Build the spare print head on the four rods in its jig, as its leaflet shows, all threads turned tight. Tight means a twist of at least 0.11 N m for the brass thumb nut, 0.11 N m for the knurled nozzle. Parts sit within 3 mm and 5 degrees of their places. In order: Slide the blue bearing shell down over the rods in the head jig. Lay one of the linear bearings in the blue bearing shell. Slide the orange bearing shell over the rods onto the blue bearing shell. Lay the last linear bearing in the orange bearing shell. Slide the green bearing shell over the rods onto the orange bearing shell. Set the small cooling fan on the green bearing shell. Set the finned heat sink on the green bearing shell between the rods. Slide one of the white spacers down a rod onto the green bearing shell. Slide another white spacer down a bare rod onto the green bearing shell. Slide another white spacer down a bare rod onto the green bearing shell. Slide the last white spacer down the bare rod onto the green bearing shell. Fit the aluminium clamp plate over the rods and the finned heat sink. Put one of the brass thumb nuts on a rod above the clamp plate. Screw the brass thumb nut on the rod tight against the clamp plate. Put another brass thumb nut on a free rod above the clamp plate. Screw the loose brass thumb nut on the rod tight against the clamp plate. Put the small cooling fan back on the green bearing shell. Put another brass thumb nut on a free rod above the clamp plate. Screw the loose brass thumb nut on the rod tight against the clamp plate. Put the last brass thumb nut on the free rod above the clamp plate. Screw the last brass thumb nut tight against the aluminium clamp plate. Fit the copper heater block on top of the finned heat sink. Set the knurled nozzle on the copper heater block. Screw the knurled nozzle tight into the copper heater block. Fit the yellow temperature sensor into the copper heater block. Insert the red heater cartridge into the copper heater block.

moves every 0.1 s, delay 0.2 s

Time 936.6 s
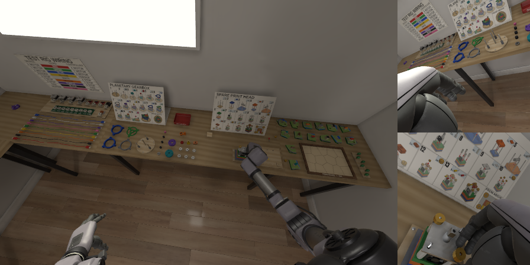C558 R580713343501600500529500596022t515528625i522566625m505565625r488542561l473537556e593649243 L405671241500600500547500412096t515512623i526395624m505394625r484394622l460398603e449648149 E472558

hold
Rt500503499i500499500m500499500
R500500500t500507499i500495500m500496500
Rt500506500
Ri500495500m500496500
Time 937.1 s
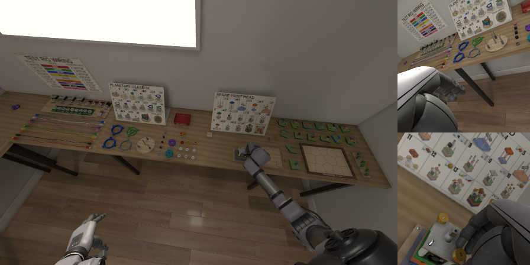C558 R580713343500600500525500597021t515529625i522565625m505565625r489540566l473538559e596648242 L405671241500600500547500412096t515512623i526395624m505394625r484394622l460398603e449648149 E472558

Ri500500499m500496500
Rt500499500i500501500m500496501
Rt501503499i500497499m500500499
Rt501508498i499494499m500498498r500500499l500500499
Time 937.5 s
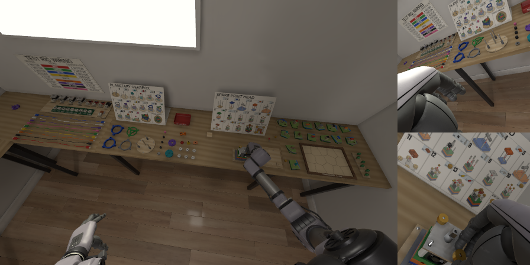C558 R580713343500600500525500597013t515533625i522562626m505560625r489540566l473538559e596648242 L405671241500600500547500412096t515512623i526395624m505394625r484394622l460398603e449648149 E472558

R500500499500504500500t501509498r500500497l500500497
R499500500500524500500t501509498i500494499m500497499
R499500500500546500500t501509497i499493498m500496499r500500497l500500498
R498500500500558500500t501510497r500500497l500500498
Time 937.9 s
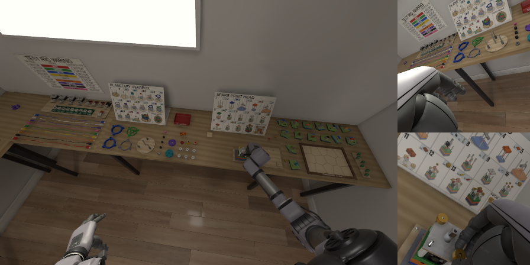C558 R580713343500600500531500595011t515535624i522562626m505559625r489540564l473538557e595648242 L405672241500600500547500412096t515512623i526395624m505394625r484394622l460398603e449648149 E472558

R499500500500561500500t502511496i499493497m500495498l500500498
R499499501500561499500t503512496i499492497r500500497l500500498
R499499501499562499500l500501498
R500500501499561499500r500501497l500501498
